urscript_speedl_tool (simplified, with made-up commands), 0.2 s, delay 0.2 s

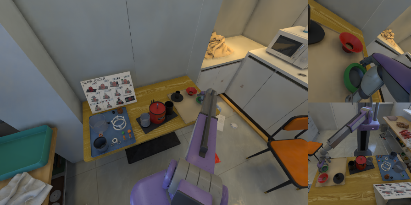R 456 911 833, 0 100 0, 13 0 99, 93, tips 15 -9 122, 23 103 119, 6 104 123, -9 32 78, -18 32 70. Base. Head -20 49. Camera 1672, 0 75 66, 100 0 0

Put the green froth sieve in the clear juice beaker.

speedl(in_tool([0.000, 0.000, 0.000, 0.00, 0.00, 0.00]), a=5)
rq_move(28)
set_thumb([0.000, 0.021, 0.000])
set_index([0.000, 0.000, 0.000])
set_middle([0.000, -0.021, 0.000])
set_ring([0.000, 0.000, 0.000])
set_little([0.000, 0.000, 0.000])
set_base([0.000, 0.000, 0.00])
set_head([0.00, 0.00])
